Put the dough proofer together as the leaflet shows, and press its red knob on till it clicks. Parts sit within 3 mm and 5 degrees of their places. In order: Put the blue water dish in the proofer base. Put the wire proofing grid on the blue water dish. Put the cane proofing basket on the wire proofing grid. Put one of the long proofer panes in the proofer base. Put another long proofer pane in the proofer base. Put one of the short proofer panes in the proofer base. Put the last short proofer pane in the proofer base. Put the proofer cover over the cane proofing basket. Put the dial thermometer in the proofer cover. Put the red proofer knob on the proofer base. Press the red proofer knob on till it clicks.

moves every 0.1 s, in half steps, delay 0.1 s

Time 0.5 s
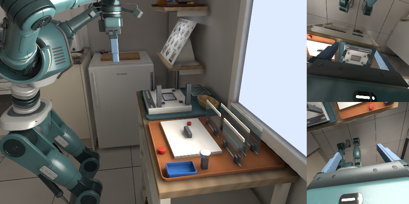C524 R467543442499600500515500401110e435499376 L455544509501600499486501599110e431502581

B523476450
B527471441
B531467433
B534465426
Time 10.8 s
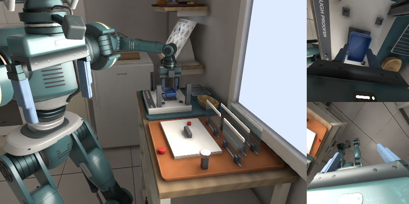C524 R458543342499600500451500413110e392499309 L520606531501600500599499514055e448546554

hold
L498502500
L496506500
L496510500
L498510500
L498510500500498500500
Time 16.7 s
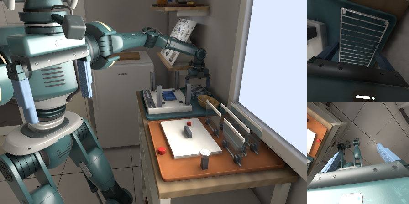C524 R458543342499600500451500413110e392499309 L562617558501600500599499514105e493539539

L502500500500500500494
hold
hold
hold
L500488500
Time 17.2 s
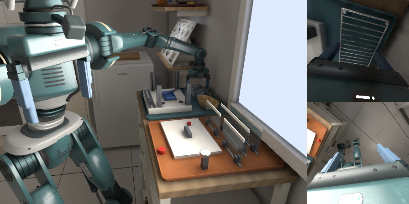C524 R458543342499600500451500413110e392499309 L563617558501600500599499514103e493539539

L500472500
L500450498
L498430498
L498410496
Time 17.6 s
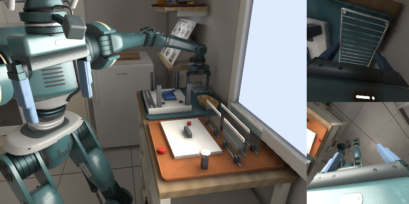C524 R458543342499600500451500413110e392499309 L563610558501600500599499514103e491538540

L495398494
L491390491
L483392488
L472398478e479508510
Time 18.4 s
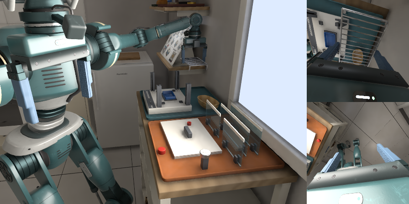C524 R458543342499600500451500413110e392499309 L551573550502600501599498514103e480540547

L408502442e422518525
L406504438e416500524
L408508442e417486520
L421532449e423478513
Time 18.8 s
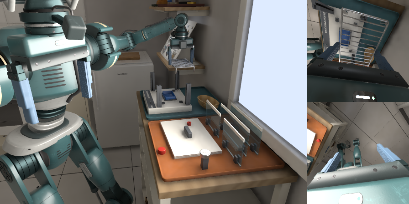C524 R458543342499600500451500413110e392499309 L532572539502600501599498515103e464545552

L436562460e425466511
Re500506500 L455590470496500502500e442464505
Re500508498 L470602483e464482501
Re502500496 L485596489e484496499
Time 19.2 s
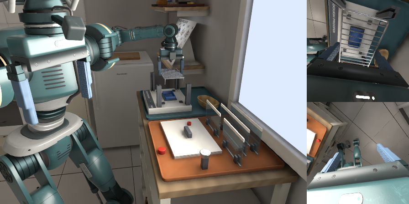C524 R458543342499600500451500413110e392500309 L520586532501600501599499515103e449539554

Re498494500 L491586495e494502501
L496562498
L498538500
L500516500
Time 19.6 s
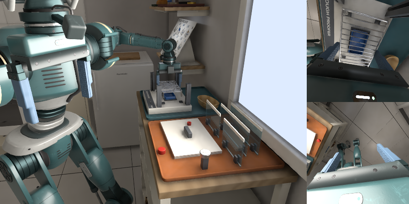C524 R458543342499600500451500413110e392499309 L519602531501600500599499515103e448539554

hold
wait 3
L500502500
L500506500
L500510500
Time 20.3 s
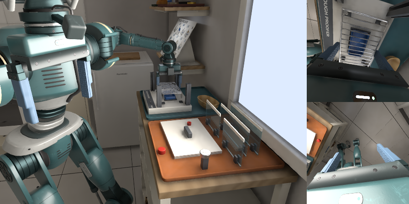C524 R458543342499600500451500413110e392499309 L519603531501600500599499515103e448538554

L500512500
L500512500
L498512500
L498510500
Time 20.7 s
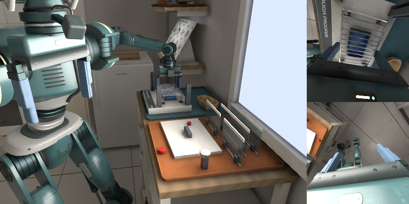C524 R458543342499600500451500413110e392499309 L519606531501600500599499515103e448538554

L500510500
L500510500
L500510500
L500506500
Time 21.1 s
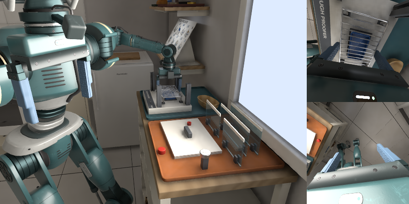C524 R458543342499600500451500413110e392499309 L519608531501600500599499515103e449538554

L500502500
hold
hold
L500502500500500500510
hold
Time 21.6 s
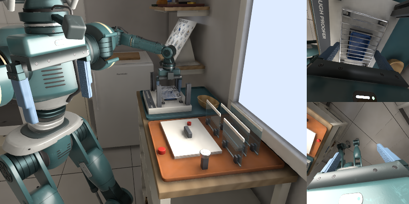C524 R458543342499600500451500413110e392499309 L519609531501600500599499515103e449538554

hold
hold
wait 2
L500484500
L502464500e492502501
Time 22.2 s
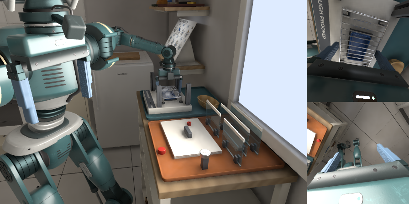C524 R458543342499600500451500413110e392499309 L519609531501600500599499515110e449538554

L506438497e496504500
L516416495500498502500e508502501
L533406489500496502500e538498499
L554410481500492500486
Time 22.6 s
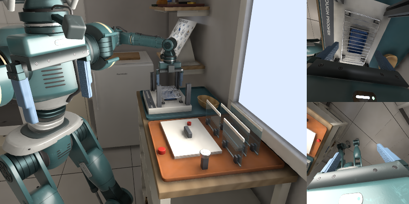C524 R458543342499600500451500413110e392499309 L520597531501600500599499515110e449539554

L576428473500490500500
L592446470500488502500
L603468464498486502500
L607486464498486500500
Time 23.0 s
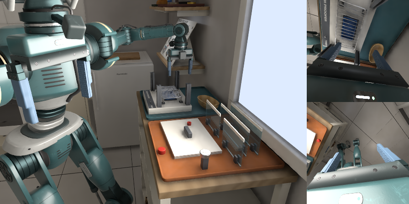C524 R458543342499600500451500413110e392499309 L535581526500600500598500522096e465537552

L607506464500486498500
L603526464502486498500
L590554470502488498500
L574576477500492498500
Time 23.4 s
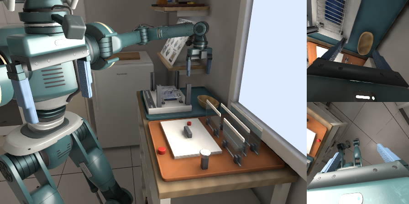C524 R458543342499600500451500413110e392499309 L556582518500600499595501532096e487536543

L549586487500494498500
L528584495
L510564499
L502542502
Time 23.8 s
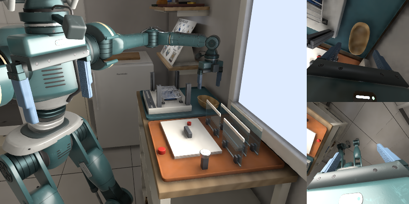C524 R458543342499600500451500413110e392499309 L568598514500600499593501536096e496539536

L500520502
hold
hold
hold
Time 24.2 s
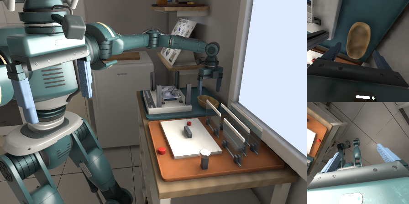C524 R458543342499600500451500413110e392499309 L568603514500600499593500536096e497539536

hold
L500510500502498500500
L500522500
L500536498
L500542498
L500542500
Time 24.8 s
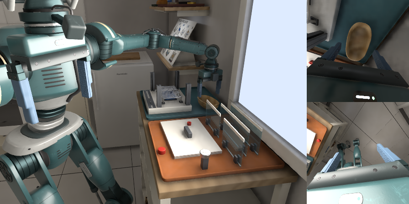C524 R458543342499600500451500413110e392499309 L568607514501600500593500537096e497540536

L500534502
L500524502
L500516500
L500508498
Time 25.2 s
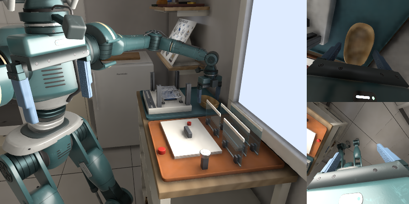C524 R458543342499600500451500413110e392499309 L568615514500600500593500537096e498542535

hold
L500500500
L500500500500500500477
hold
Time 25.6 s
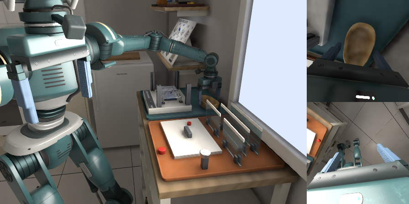C524 R458543342499600500451500413110e392499309 L568616514500600500593500537096e498542534

hold
hold
hold
hold
L500500500500500500495
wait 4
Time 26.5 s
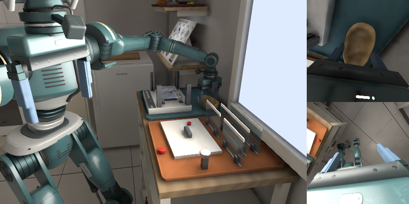C524 R458543342499600500451500413110e392499309 L568616514500600500593500537076e498542534

L500484500
L500466500
L498440500
L494418503
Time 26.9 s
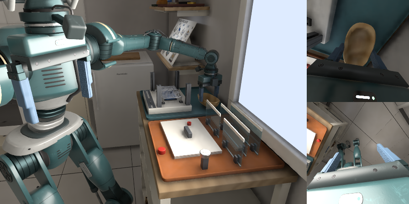C524 R458543342499600500451500413110e392499309 L568611514500600500593500537076e498541535

L486400505500502500500
L474394506500504500500
L459398512500506500500
L445406517500506500500
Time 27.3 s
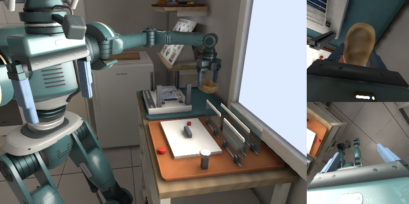C524 R458543342499600500451500413110e392499309 L564590515501600500594499535076e493538539

L430422523500508502500
Re500500500 L416436528500510502500e435502536
L406456531500514502500
L401476533498514500500
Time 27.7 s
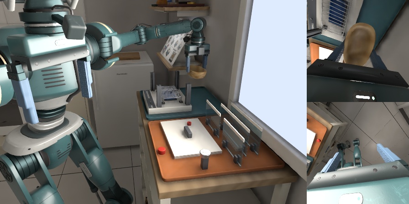C524 R458543342499600500451500413110e392499309 L549575520501600500596499529076e482536546

L397496536500514502500
L397514534500514502500
L410544528500512502500e399496519
L428570525498510500500
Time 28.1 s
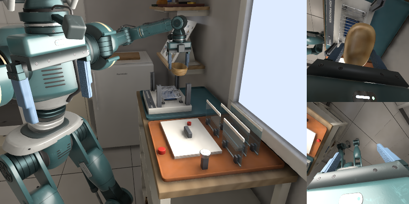C524 R458543342499600500451500413110e392499309 L528575528501600501598499519076e462538553

L453580516
L475578508500504500500
L490560503
L498538500
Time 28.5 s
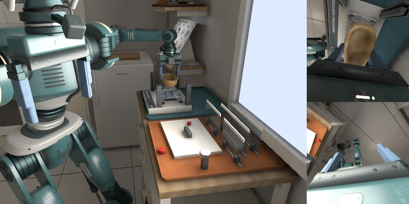C524 R458543342499600500451500413110e392499309 L519592531501600500599499515076e448537554

L500516500
hold
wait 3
L500508500
L498518500498500500500e500506502
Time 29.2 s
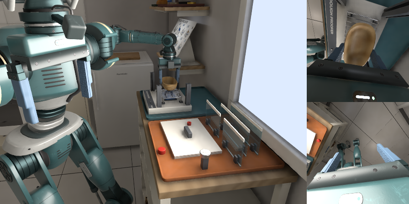C524 R458543342499600500451500413110e392499309 L519595531501600500599499515076e447537554

L498520500e500506502
L500518500e502504502
L500514500e502500502
L500512500e502500502
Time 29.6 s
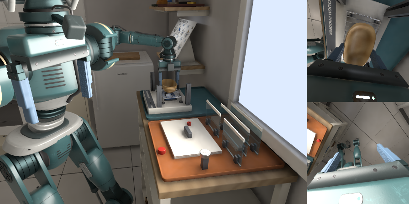C524 R458543342499600500451500413110e392499309 L519599531501600500599499515076e447538554

Le500502498
hold
hold
hold
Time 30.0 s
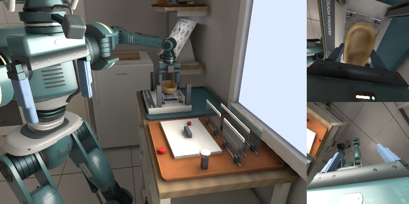C524 R458543342499600500451500413110e392499309 L519600531501600500599499515076e447538554

L500502500500498502514
hold
L500500500500500500500
hold
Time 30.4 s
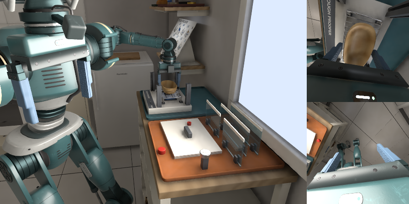C524 R458543342499600500451500413110e392499309 L519600531500600500599500516090e448538554

hold
hold
L500484500
L502464498
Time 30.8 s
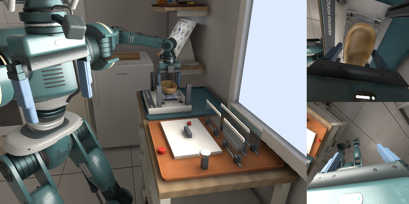C524 R458543342499600500451500413110e392499309 L519600531501600500599500515090e448538554

L513442485
L525428466
L543434442
L557450424500500500460e590502492
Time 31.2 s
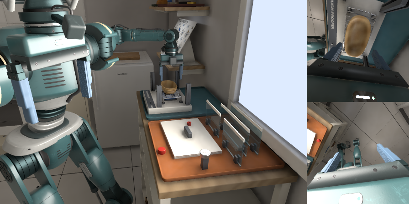C524 R458543342499600500451500413110e392499309 L522587526501600500599499515090e451537554

L566466414500500500460e605504482
L570476411500500500460e608500472
L570484409500500500460e607498464
L572490407500500498460
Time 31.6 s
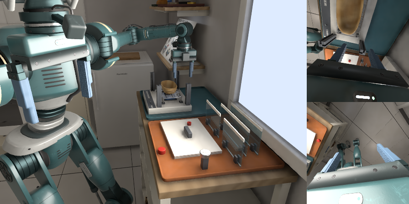C524 R458543342499600500451500413110e392499309 L536580508500600500599500515063e471537550

L570496409500500498466
L570500407
L570500407
L572502407
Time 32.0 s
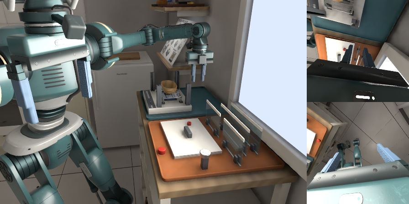C524 R458543342499600500451500413110e392499309 L550579489501600500599499515027e492536540

L570504409
L570504409
Re500500500 L570504409e564492412
L570504409500502498500
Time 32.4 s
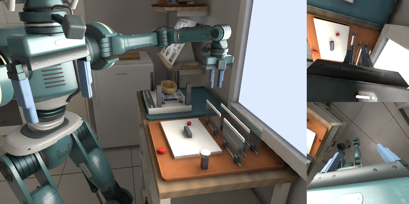C524 R458543342499600500451500413110e392499309 L565580469500600500599500515024e509537523

L570504411
L568508413
L559510424
L547510441
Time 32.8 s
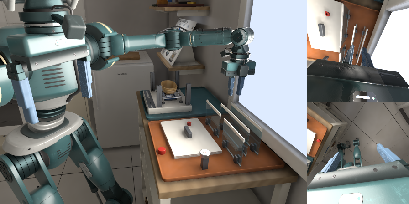C524 R458543342499600500451500413110e392499309 L579581450500600500599500515024e521536501

L529512467
L515514487
L506510497
hold
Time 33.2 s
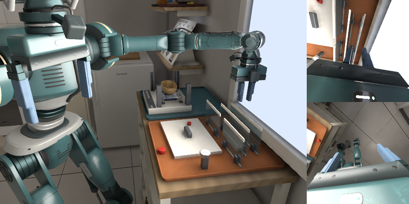C524 R458543342499600500451500413110e392499309 L584584444501600499599500515024e524536489

L500500500
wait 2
L500516502500500498500
L500534502500500496500
L500548502501500494500
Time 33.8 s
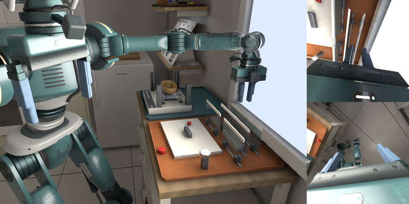C524 R458543342499600500451500413110e392499309 L584585444502600499599499515024e524537489

L500554502
L500554500e496516504
L500548502500498498500
L502534500
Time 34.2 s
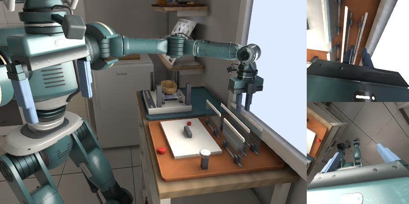C524 R458543342499600500451500413110e392499309 L584596444504600500599496515024e523541491

L500524502500500500500
L500512500
hold
hold
